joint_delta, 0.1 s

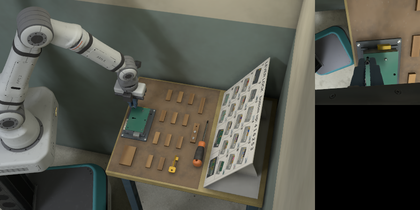R joints -12 25 122 0 34 -60, 488 91 66, -1 0 -100, 95 -31 -1, 8. Torso joints 516. Base. Camera 645 -918 1544, -4 56 -83, 100 -6 -8

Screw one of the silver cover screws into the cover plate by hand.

R500507501500491500492 B500500500
